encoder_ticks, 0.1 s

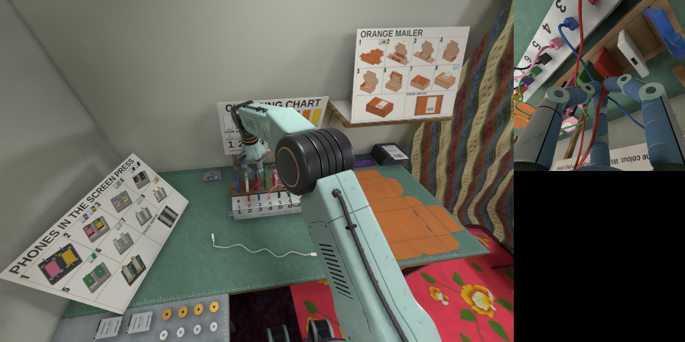R joints -16 44 57 -11 78 1, 583 135 159, -7 -17 -98, 95 30 -12, 2, tips 0 -5 145, 14 7 144, -4 4 146. Torso joints 244. Base. Camera 55 200 695, 70 -8 -71, -12 -99 0
1863,2545,2693,1926,2933,2059,2,0,-5,145,14,7,144,-4,4,146,244,0,0,2048

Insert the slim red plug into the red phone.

1863,2547,2695,1926,2929,2060,9,0,11,135,-4,-3,133,18,-11,128,244,0,0,2048
